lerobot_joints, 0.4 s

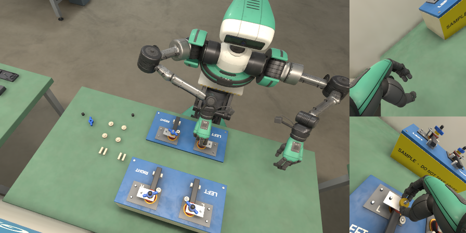R joints 119 37 -109 124 -121 71 -84, 475 -33 79, 3 8 -100, 100 0 3, 18, tips 16 27 125, 24 60 126, 7 60 125, -10 43 56, -22 42 51. L joints 141 80 -120 121 76 -67 44, 501 302 152, 1 -1 -100, -100 0 -1, 32, tips 15 -23 124, 24 -70 126, 6 -70 126, -10 -40 66, -21 -39 60. Torso joints 206. Base. Camera 947 -126 990, -52 -8 -85, -27 96 8
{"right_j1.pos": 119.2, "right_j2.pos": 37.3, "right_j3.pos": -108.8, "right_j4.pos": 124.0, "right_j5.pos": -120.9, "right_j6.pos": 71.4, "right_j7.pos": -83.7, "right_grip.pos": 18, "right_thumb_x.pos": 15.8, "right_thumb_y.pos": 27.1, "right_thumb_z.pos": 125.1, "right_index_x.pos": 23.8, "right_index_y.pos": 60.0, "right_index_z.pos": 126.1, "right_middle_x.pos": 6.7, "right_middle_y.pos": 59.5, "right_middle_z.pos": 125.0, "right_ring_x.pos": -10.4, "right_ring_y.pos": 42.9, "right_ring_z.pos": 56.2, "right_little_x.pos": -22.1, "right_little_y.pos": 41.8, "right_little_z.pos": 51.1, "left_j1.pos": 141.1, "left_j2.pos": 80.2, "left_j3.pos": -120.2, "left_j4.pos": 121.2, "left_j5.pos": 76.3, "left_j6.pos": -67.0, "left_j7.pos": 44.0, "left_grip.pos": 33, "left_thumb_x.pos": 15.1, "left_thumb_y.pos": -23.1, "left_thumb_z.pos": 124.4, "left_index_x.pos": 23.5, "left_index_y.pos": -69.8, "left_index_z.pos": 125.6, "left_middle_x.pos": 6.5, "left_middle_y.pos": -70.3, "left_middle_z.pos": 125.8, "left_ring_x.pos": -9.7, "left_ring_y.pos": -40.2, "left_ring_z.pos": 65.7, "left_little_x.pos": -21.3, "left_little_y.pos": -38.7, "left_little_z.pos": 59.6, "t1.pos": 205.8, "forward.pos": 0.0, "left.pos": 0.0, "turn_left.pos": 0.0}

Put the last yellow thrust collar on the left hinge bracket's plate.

{"right_j1.pos": 118.1, "right_j2.pos": 37.1, "right_j3.pos": -109.6, "right_j4.pos": 123.9, "right_j5.pos": -122.5, "right_j6.pos": 70.9, "right_j7.pos": -82.9, "right_grip.pos": 3, "right_thumb_x.pos": 16.8, "right_thumb_y.pos": 41.0, "right_thumb_z.pos": 121.1, "right_index_x.pos": 22.8, "right_index_y.pos": 51.0, "right_index_z.pos": 123.1, "right_middle_x.pos": 6.6, "right_middle_y.pos": 56.2, "right_middle_z.pos": 123.8, "right_ring_x.pos": -10.5, "right_ring_y.pos": 43.2, "right_ring_z.pos": 56.1, "right_little_x.pos": -21.7, "right_little_y.pos": 41.7, "right_little_z.pos": 51.3, "left_j1.pos": 141.1, "left_j2.pos": 80.2, "left_j3.pos": -120.2, "left_j4.pos": 121.2, "left_j5.pos": 76.3, "left_j6.pos": -67.0, "left_j7.pos": 44.0, "left_grip.pos": 33, "left_thumb_x.pos": 15.2, "left_thumb_y.pos": -22.3, "left_thumb_z.pos": 124.5, "left_index_x.pos": 23.5, "left_index_y.pos": -69.2, "left_index_z.pos": 125.6, "left_middle_x.pos": 6.5, "left_middle_y.pos": -69.6, "left_middle_z.pos": 125.7, "left_ring_x.pos": -9.5, "left_ring_y.pos": -40.1, "left_ring_z.pos": 65.3, "left_little_x.pos": -21.1, "left_little_y.pos": -38.7, "left_little_z.pos": 59.6, "t1.pos": 205.8, "forward.pos": 0.0, "left.pos": 0.1, "turn_left.pos": 0.0}
